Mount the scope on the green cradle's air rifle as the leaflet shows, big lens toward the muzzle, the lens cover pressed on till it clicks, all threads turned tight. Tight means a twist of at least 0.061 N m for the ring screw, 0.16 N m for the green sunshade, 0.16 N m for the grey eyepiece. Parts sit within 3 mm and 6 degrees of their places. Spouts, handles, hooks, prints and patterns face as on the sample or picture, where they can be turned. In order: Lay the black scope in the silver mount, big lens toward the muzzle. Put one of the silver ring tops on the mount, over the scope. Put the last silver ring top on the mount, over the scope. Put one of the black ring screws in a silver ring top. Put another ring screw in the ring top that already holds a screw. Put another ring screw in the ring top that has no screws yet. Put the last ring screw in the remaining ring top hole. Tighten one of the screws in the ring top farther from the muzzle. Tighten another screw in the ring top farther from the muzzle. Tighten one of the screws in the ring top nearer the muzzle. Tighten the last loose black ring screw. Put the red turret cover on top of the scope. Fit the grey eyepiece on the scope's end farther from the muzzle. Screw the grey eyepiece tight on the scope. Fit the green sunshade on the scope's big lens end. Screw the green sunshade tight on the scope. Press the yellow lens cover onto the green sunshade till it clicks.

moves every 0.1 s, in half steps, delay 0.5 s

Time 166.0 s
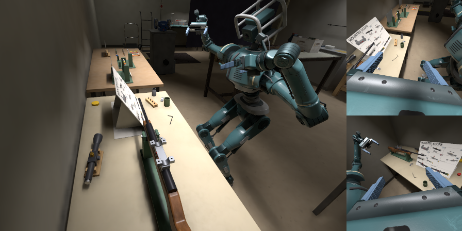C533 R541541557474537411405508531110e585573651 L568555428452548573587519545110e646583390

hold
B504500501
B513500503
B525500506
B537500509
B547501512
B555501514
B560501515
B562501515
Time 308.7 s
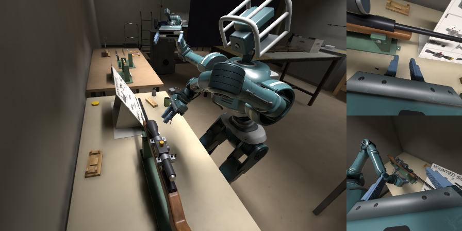C533 R496541467485537408402508520110e528573566 L496614418442580486470496595030e543538359

L495410456518514501500e557500438
L497410458520518501500
L498412462520524501500
L495418470520528501500
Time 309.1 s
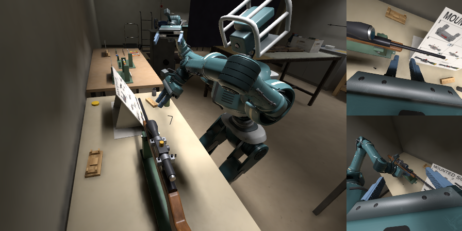C533 R496541467485537408402508520110e528573566 L490593415445583493467486594030e551535349

L493420483520530501500
L491426495518530499500
L488434504518530499500
L484440515518532501500
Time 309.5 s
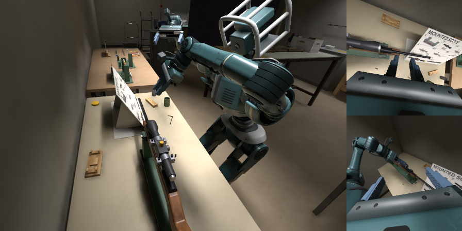C533 R497541467485537408402508520110e528574566 L489572406445583513479472594030e563537336

L482446523518532501500
L482454527514528502500
L484464527512524500500
L489476522508518501500
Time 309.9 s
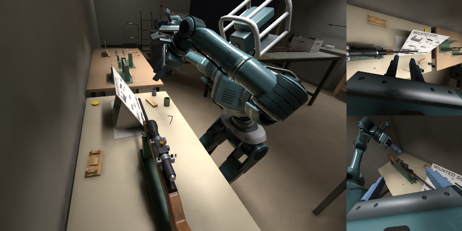C533 R496541467485537408402508520110e528574566 L488555403451579537500457590030e563540333

L492486513504510501500
L497494507502504500500
hold
hold
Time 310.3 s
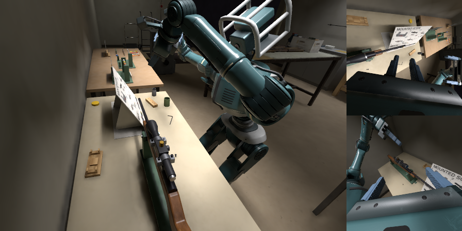C533 R496541467485537408402508520110e528574566 L484544408461573557520446582030e556542338

hold
hold
hold
hold
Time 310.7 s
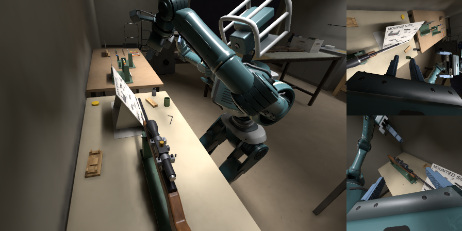C533 R496541467485537408402508520110e528574566 L483541410466571562525444579030e554542341

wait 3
R499508492502498500460
R499520480506496499460
R498538464510494498460
R496554450514492498460
R496570440516490497460
R497582434516490497460
R499586435514490498460e462518468
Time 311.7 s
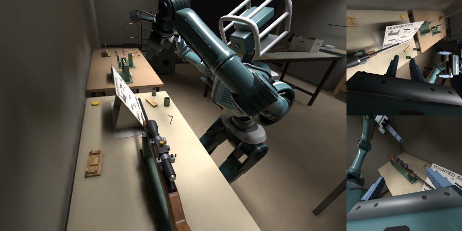C533 R496542466486538409402508519106e525574564 L483541411466571562525444579030e554542340

R504590437514490498460
R506592440512492500462
R507592442511492502500
R509592444511492502500
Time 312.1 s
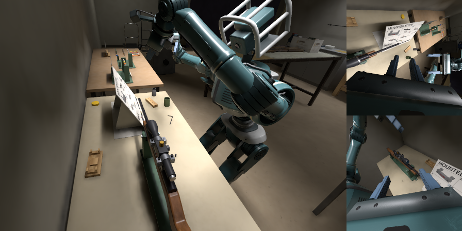C533 R496555454492548412401508513070e515578556 L483541410466571562525444579030e554542340

R511590443509492503500
R515592445509492503500
R518592448507492503500
R520592450507494505500
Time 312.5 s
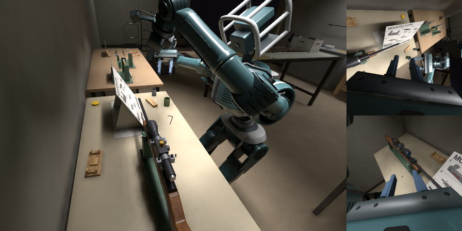C533 R497576440499556417400507506034e507584549 L483541410466571562525444579030e554542340

R524594449505494505500
R526594449505496505500
R527594453505496507500e495546456
R527592455503496508500e500544462
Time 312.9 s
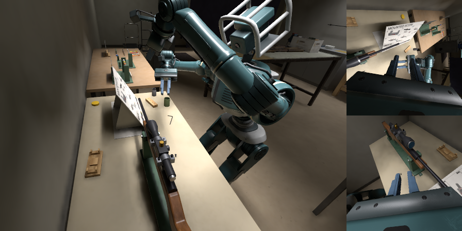C533 R500596428503561421400505500019e502593539 L483541410466571562525444579030e554542340

R528590459501496506500
R528584463501496506500
R527578467501498506500
R522566472501498506500
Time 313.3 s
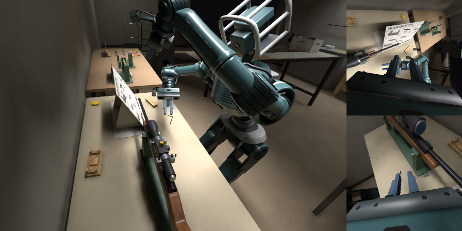C533 R506617416504565424400501496019e500603530 L483541410466571562525444579030e554542340

R517550479501498504500
R510532488
R505518495500500502500
R502508498
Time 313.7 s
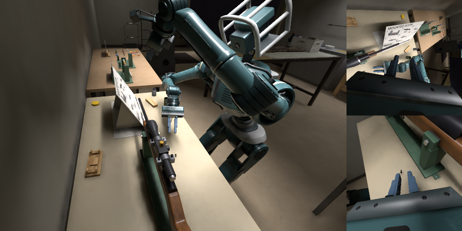C533 R513636407504565425400496492019e503614522 L483541410466571562525444579030e554542340

hold
hold
hold
hold
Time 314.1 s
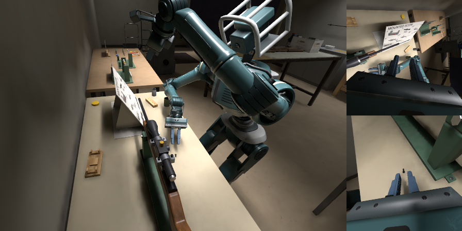C533 R516646403503566425401494491019e505619519 L483541410466571562525444579030e554542340

R501504496500500498500
R502510489
R503516481501502494500
R502520473501502492500
R502524473501502494500
R503524479501502496500
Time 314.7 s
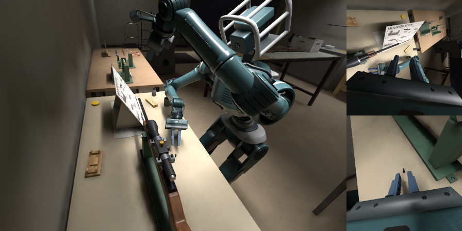C533 R516647403502566425401494491019e505619518 L483541410466571562525444579030e554542340

R502520486
R500516490
R501512494
R501506496
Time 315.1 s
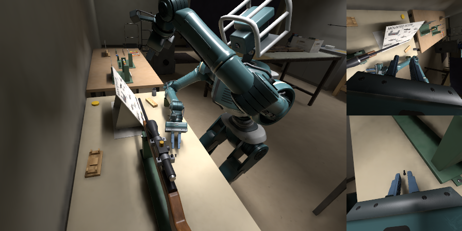C533 R517650398505566425400498492019e506622513 L483541410466571562525444579030e554542340

R500502498
R500502498500500500482
hold
hold
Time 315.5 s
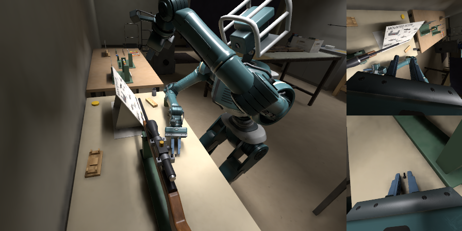C533 R517655395505566425400500493019e507624511 L483541410466571562525444579030e554542340

hold
hold
hold
R498496500
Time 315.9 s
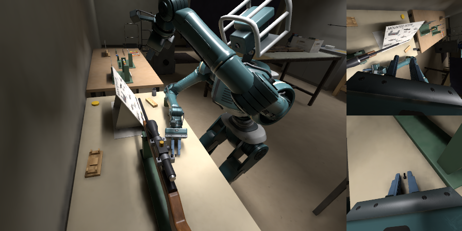C533 R517655395505566425400500493010e507624511 L483541411466571562525444579030e554542340

R498488500
R500474500e488486498
R500466500
R500472500
R502482500
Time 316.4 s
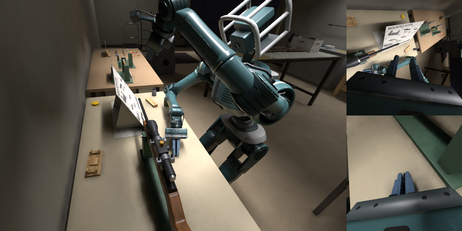C533 R517655395505566425400500493007e507624511 L483541410466571562525444579030e554542340

R502490500
hold
hold
hold
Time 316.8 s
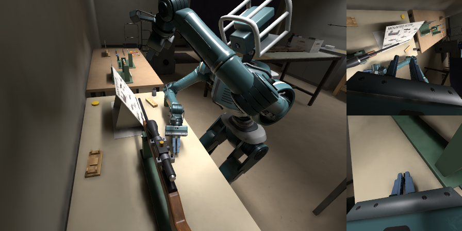C533 R517649395505566425400499493007e504622510 L483541410466571562525444579030e554542340

R500498498500498502500
R499494496503494504500
R499486494506488509500
R501480492507482515500
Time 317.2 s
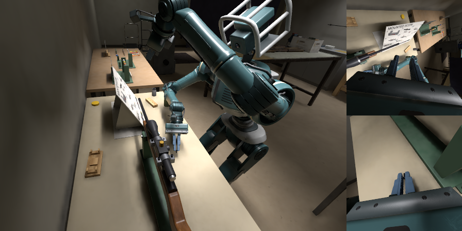C533 R517648395505566425400500493007e504621510 L483541410466571562525444579030e554542340

R500474490510478521500
R500472490512474522500
R500472490512474522500
R500470488512474522500
R498470488512474522500
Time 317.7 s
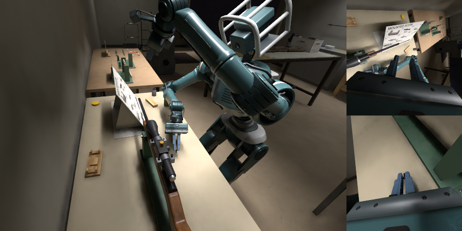C533 R517645394506568427401494486007e501618507 L483541410466571562525444579030e554542340

R498472488510474523500
R498472490510472523500
R498472490512472522500
R498472488512474522500
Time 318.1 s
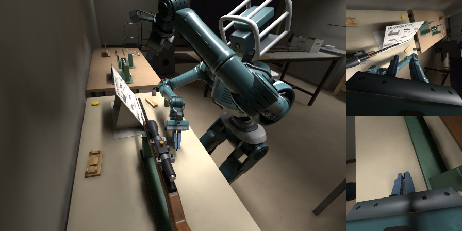C533 R517639392507575435408480467007e495609499 L483541410466571562525444579030e554542340

R498472488510474523500
R496472490510474523500
R496472490512474522500
R496472488512474522500
